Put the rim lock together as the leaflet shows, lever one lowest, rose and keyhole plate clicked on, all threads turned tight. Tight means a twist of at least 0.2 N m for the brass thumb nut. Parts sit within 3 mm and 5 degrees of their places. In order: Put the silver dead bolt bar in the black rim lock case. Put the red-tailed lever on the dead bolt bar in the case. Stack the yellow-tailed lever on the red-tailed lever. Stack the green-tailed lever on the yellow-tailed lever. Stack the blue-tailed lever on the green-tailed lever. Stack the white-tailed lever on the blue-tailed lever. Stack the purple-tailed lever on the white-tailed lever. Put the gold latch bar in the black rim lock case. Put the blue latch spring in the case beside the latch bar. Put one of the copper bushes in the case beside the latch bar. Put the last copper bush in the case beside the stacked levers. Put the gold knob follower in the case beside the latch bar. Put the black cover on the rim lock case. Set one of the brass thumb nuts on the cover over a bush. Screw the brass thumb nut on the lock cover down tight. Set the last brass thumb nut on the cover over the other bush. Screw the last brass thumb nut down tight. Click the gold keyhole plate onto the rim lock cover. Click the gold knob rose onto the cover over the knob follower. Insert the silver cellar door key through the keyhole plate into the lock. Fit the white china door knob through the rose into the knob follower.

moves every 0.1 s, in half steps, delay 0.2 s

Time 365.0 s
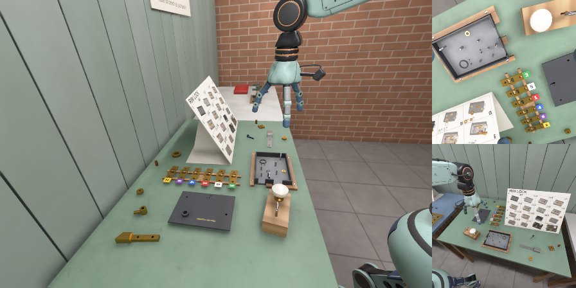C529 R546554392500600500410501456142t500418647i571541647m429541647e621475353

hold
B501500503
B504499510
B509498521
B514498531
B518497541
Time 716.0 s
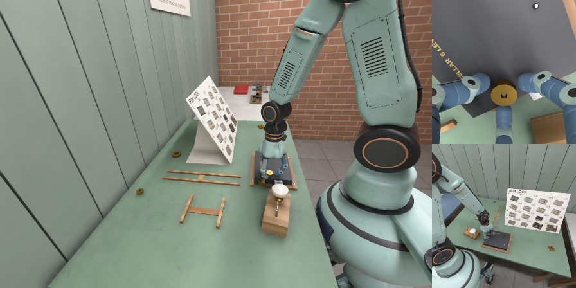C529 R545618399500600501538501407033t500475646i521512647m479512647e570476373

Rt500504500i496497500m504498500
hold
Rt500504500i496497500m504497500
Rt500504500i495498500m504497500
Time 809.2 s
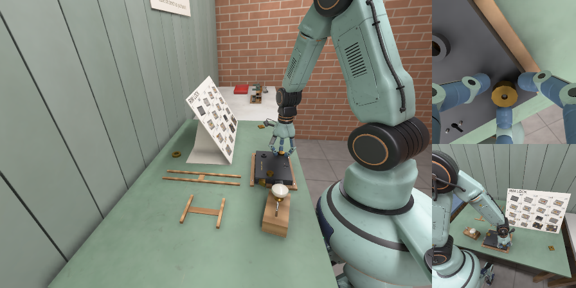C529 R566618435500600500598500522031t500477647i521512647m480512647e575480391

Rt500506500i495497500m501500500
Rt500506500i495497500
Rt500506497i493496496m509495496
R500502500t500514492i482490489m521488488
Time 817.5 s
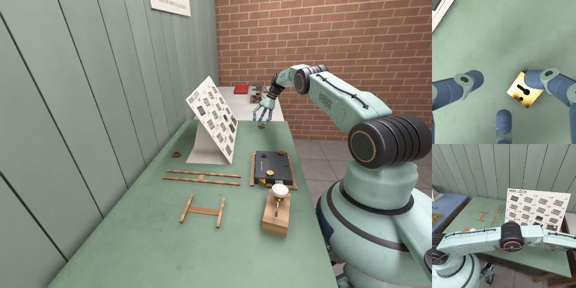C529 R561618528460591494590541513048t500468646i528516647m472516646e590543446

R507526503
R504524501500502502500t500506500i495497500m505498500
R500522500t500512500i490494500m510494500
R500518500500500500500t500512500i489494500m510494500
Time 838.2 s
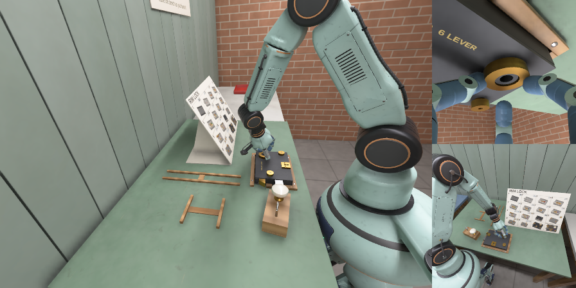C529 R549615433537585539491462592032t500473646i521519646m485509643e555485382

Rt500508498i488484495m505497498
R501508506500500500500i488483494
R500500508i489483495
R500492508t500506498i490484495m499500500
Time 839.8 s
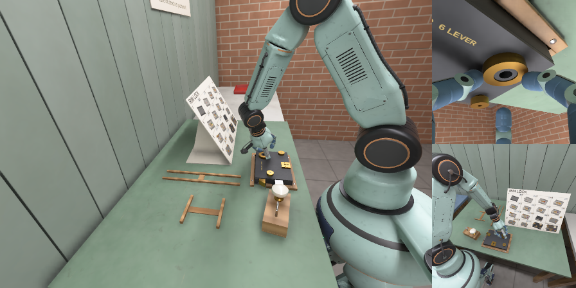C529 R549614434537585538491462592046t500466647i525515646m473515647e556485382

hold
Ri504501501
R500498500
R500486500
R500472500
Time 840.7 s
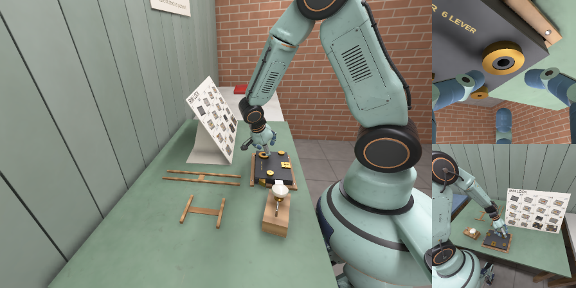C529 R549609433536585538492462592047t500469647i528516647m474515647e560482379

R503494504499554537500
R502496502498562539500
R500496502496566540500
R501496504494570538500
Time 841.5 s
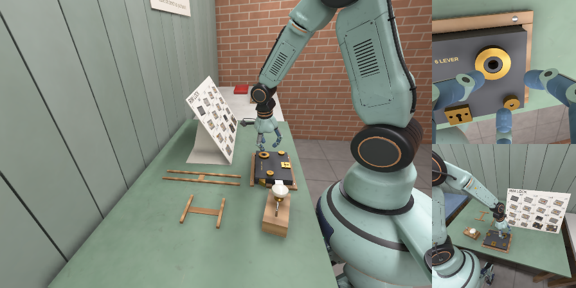C529 R549606433513598513574481564046t500469647i527516647m474515647e571477379

R500494502490536512500
R502490500495518505500
R500492498498508502500
R500496500
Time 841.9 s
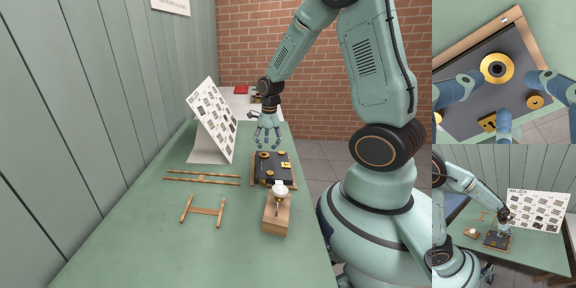C529 R549605434501600501595499531046t500469647i527516647m474515647e573477382

hold
hold
hold
B491501499
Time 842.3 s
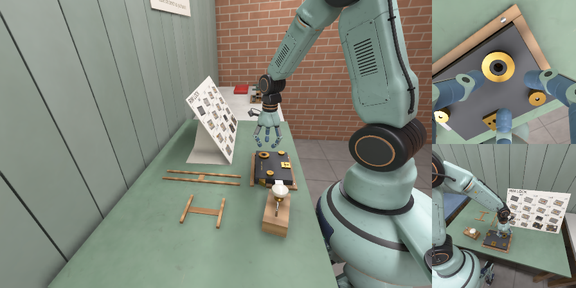C529 R549604434500600500596500527046t500469647i527516647m474515647e574477381

B475501497
B462501496
B459500496
B466500497
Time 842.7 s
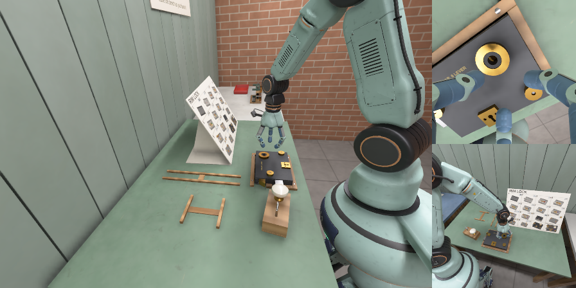C529 R555604432501600500596499527046t500469647i527516647m474515647e578477380

R494502501 B482500498
hold
hold
hold
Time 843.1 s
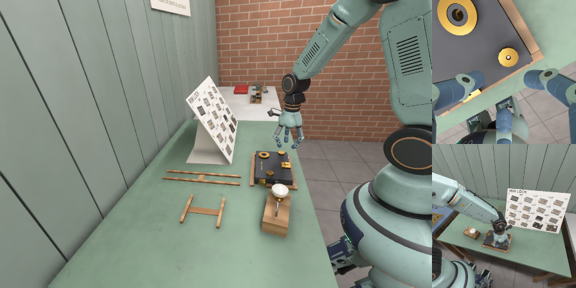C529 R569604430500600500596500526046t500469647i527516647m474515647e593477377

hold
hold
hold
hold
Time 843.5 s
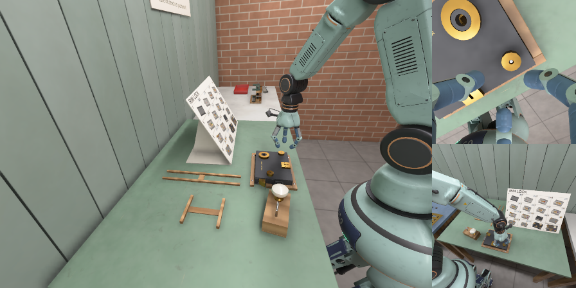C529 R568604430500600500596500526046t500469647i527516647m474515647e592477378

R496498489500490500500t500503499i497498499m502499499
R493496475500478500500t500508498i490494497m509495497
R485494458500464500500t500504499i496497499m504498499
R478490443500450500500t500508497i490494496m510494496
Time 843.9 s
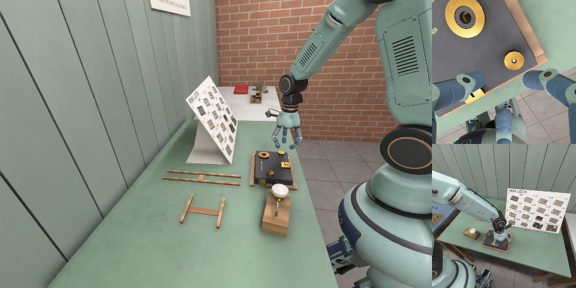C529 R567604429500600500595500531043t500471646i525515646m475515646e592477377

R475488428500438500500t500498501i502502501m498501501
R471488420500430500500m496502502
R471488418498428500500t500496502
R471486418498428500500
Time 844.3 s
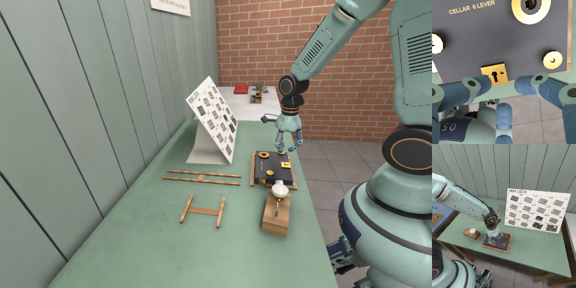C529 R561602413500600501570499571033t500474646i521512645m479512645e595473366

R471486416498428500500
R471488416498428500500
R471488416498426500500
R471486418498428500500
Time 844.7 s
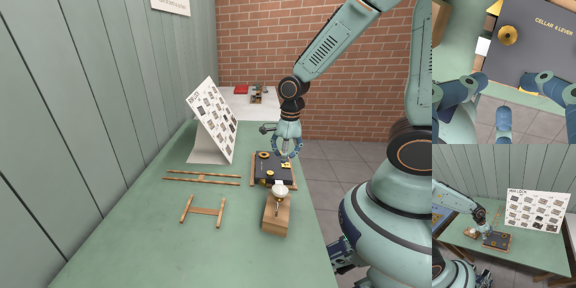C529 R556599397500600501530499595038t500473647i523514646m477513646e598472360

R471486418498428500500
R471488416496428501500
R470488414496426501500
R471486416498426500500
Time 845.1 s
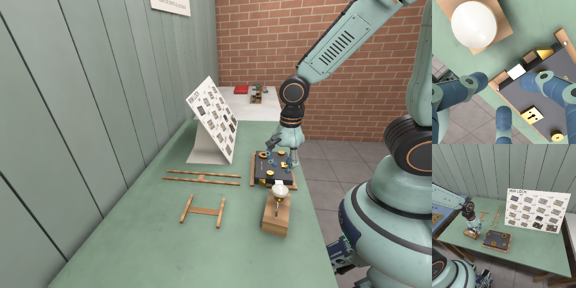C529 R550596380500600502476499597038t500473647i523514646m477513646e603470355

R471486416498428500500
R471488418498428498500
R472494424498434498500
R476502433498444500500
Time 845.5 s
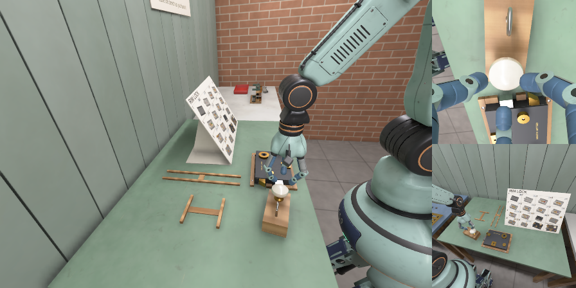C529 R543593362500600501429499570038t500473647i523514646m477513646e605470354

R482524453496458501500
R488542470496474501500
R495544487498488500500
R499532496
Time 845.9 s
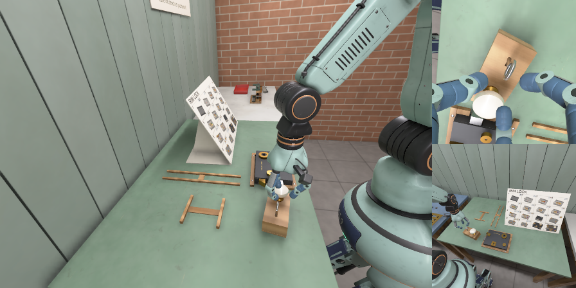C529 R539598349500600500407500537038t500473647i523514646m477513646e597471353

R502518500
hold
hold
hold
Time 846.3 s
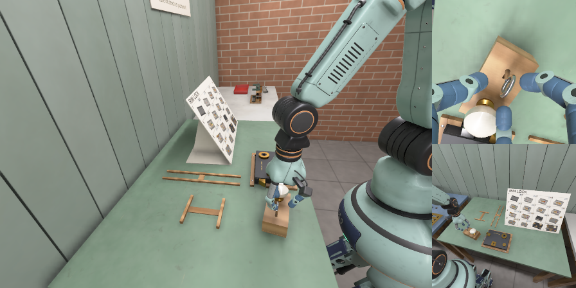C529 R539602348500600500407500536038t500473647i523514646m477513646e594472353

R496510503
R495520503500502500500
R493528506
R493532507500502500500
R497532505
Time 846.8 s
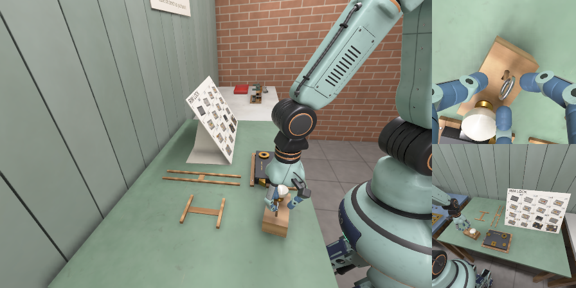C529 R538605349500600500407500537038t500473647i523514646m477513646e589474353

R498528502t500505500i497498500m504498500
R500524500
R500518500t500505500i497498500m504498500
R500510500t500505500i497498500m504498500
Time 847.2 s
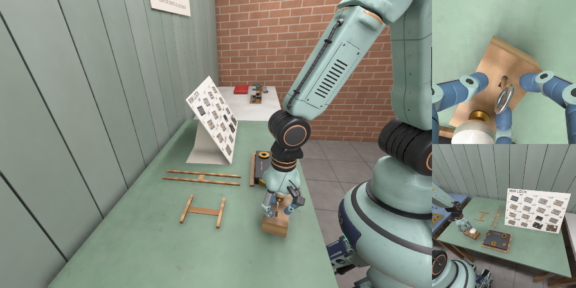C529 R537611350500600500407500537036t500474647i522513646m477513646e584476353

Rt500505500i497498500m504498500
R500500500t500505500i497498500m504498500
Rt500505500i497498500m504498500
Rt500505500i497498500m504498500
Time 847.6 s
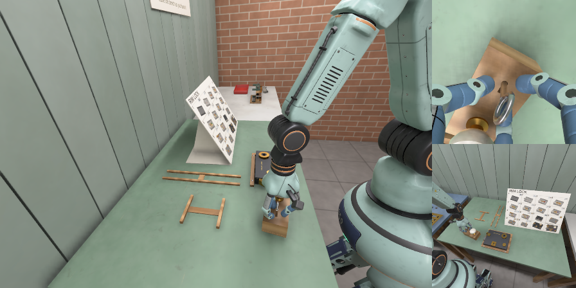C529 R537614350500600500407500537025t500481647i518511646m482510647e582477353

Rt500505500i497498500m504497500
Rt500505500i497498500m504497500
Rt500505500i497498500m504497500
Rt500505500i496498500m505498500
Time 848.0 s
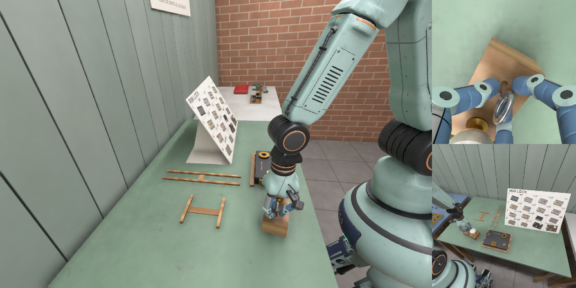C529 R537614350500600500407500537014t500488647i515509646m487508647e582477353

Rt500500499i501500501m505498500
Rt500499499i502501500m505497500
Rt500501499i500499500m501499499
Rt500506498i494497498m504498497
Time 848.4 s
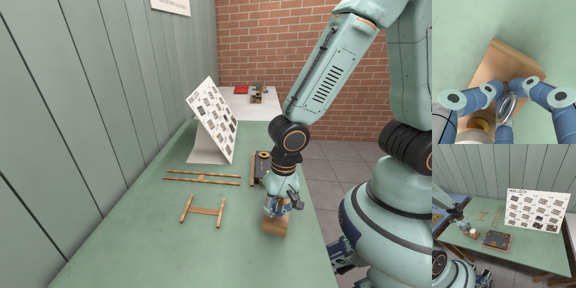C529 R537614350500600500407500537006t500491647i512507647m492505647e582476353

Rm504498497
Rt500506498i495497497m505497497
Ri494496497m505497497
Rt500507497i493495496m506496496
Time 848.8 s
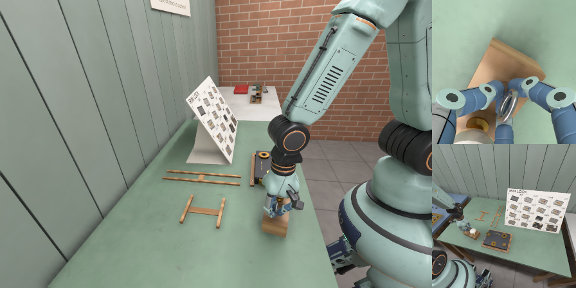C529 R537614350500600500407500537002t500492647i511507646m494504646e582477353

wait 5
R500488500
R500476500
R500460500
R500452500
R500456500
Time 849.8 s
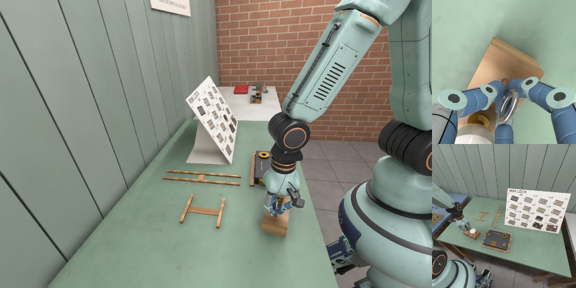C529 R537610350500600500407500537002t500493647i511507646m494504646e587475353

R500466500
R500480500
hold
hold
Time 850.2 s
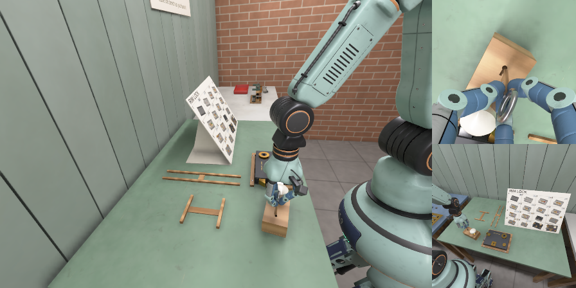C529 R537602350500600500407500537002t500493647i511507646m494504646e593473353

hold
hold
Rm505497497
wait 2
R500484502
R501466504500502500500
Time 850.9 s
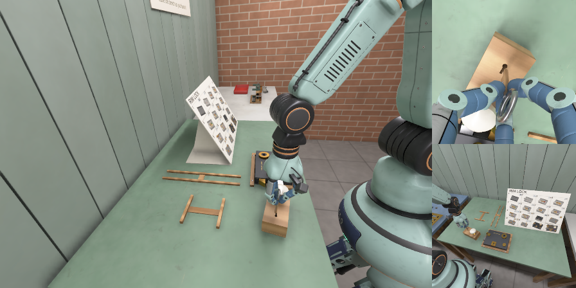C529 R537601350500600500407500537002t500493647i511507646m494504646e594472353

R505446513500510500500
R512434526500518500500
R521442551498532500500t500507496
R529458574498546502500t500508495i492494495m506496496
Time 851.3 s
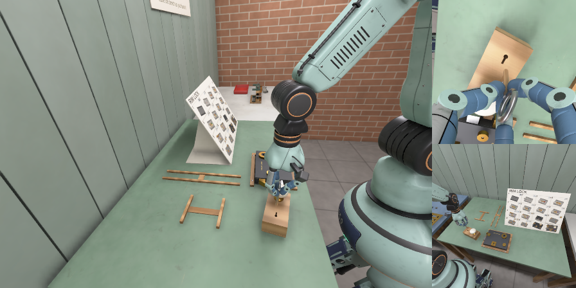C529 R538590353500600500410500544002t500493647i511507646m494504646e604470354

R538478596500560502500t500509495i491493494m507495496
R545494609500570500500i490493494m508495495
R548502617498574500500
R549502619498574502500
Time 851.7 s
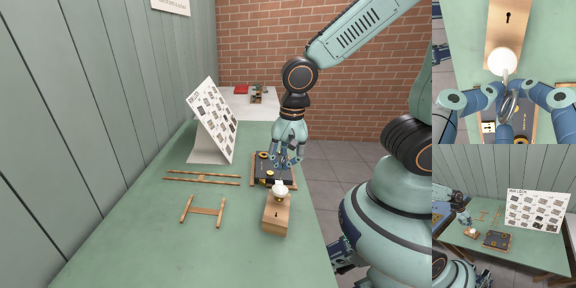C529 R546584372498600498436500577001t500493646i511507646m494504646e613469351

R549500619500576502500
R548502615500574500500
R544512605498568498500
R537522590500556498500
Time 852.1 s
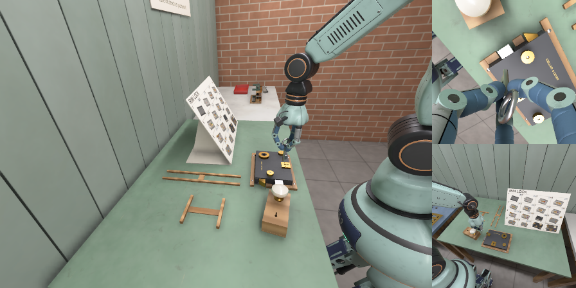C529 R556584394495600498480501598001t500493646i510507646m494504646e612469350

R528538568500542500500
R519550545500528500500
R511560524502516500500
R505560513502508500500
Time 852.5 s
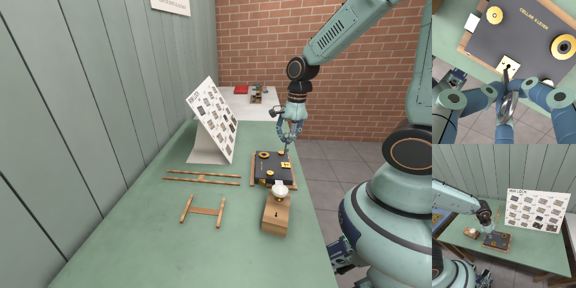C529 R563592412493600497519504598001t500493646i510507646m494504646e602471359

R503552505502504500500
R502538502
R500518500
Rt499508496i492494495m506497497
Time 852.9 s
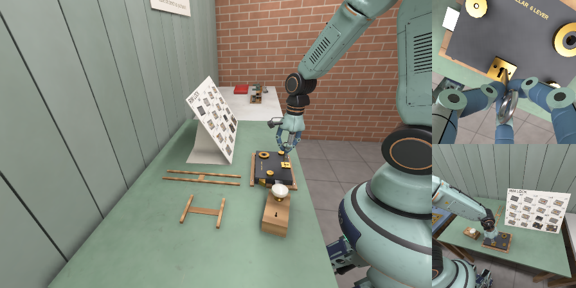C529 R564602414494600498523503597001t500493646i510507646m494504646e597473366

Rt499506497i493495496m504498498
hold
R500500500500502500500m504497498
R504502497500512498500
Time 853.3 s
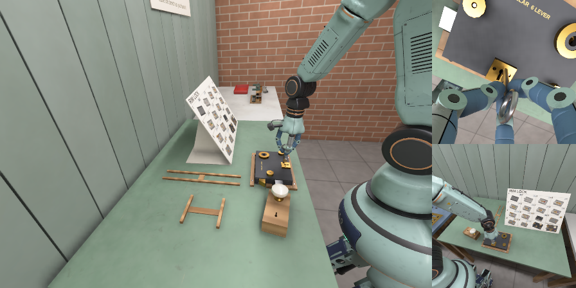C529 R564603414493600498523503597002t500493646i511507646m494504646e596473368

R505504495498522498500
R505506495496526499500
R505508497496526499500
R504510499498516498500
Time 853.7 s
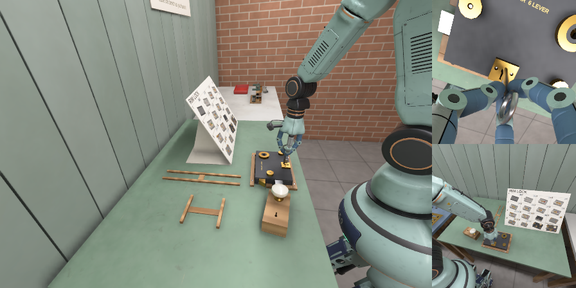C529 R564604413494600498534504594002t500493646i511507646m494504646e596473368

R502512500
R500520498t499507496i492494495m506496496
R500530498500500498500t499508496i491493495m507496496
R498532500t499508496i491492494m509496495
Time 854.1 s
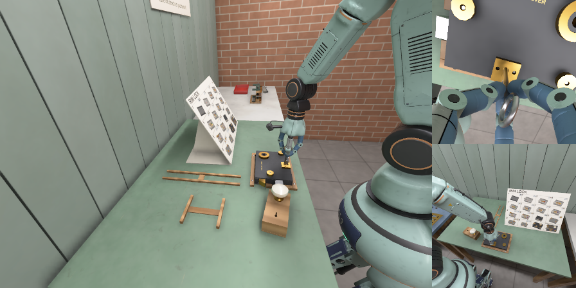C529 R565606413494600497543505590002t500494646i510507646m494504646e595474369

R498532500500500498500t499507497m509498496
R498528500499500496500t499506497i492492495m508500496
R500526498t499506497i490493495m509495495
R502518498t499505497i487494494m510494494
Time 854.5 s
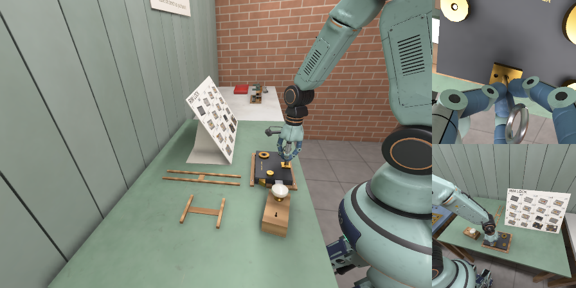C529 R565612413496600497543504590000t500496645i512506646m494503646e590476374

Ri487496494m508495495
Rt500506497m508495496
hold
Ri487496494
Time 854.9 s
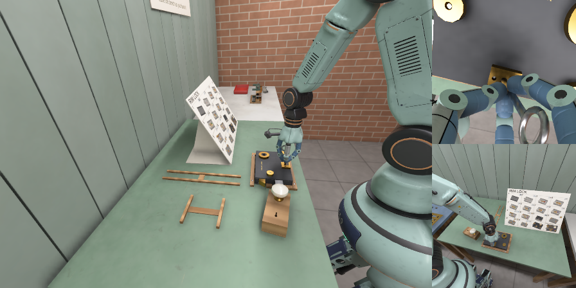C529 R565613413497600497544504590001t500495645i514504646m495504644e590477375

hold
hold
R501500496
R501490496
R502482498500498502500
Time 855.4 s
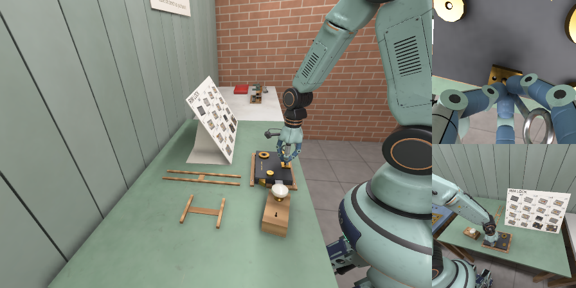C529 R565613413497600497544504590001t500495645i513504646m495505644e590477375

R500474500t500501500i498502500m501497499
R500470500500500502500t500500501i498502502m501497501
R500472500i498501502
R500474500500500502500i497499501
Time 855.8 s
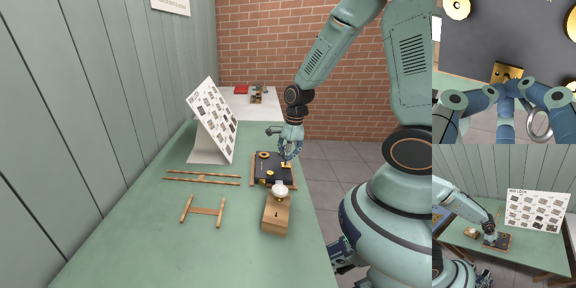C529 R565609413496600497543504590000t500495646i509503645m495505646e592475372

R500478500i495497500
R500488500i497498498m503498498
Rt500505497i494497496m506496496
hold
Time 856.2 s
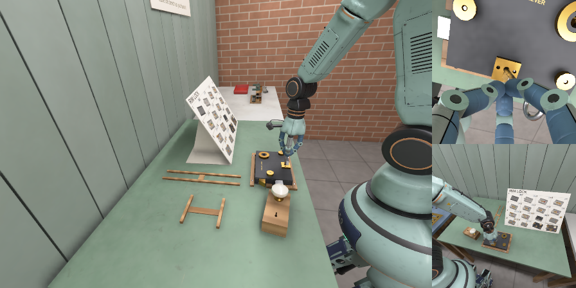C529 R565603413495600498543504590000t500493647i508504648m493504648e596473367

R498500500500504498500t500505498
R496502499497514496500
R493506497496522493500t500504498
R491508496496528491500m505497497
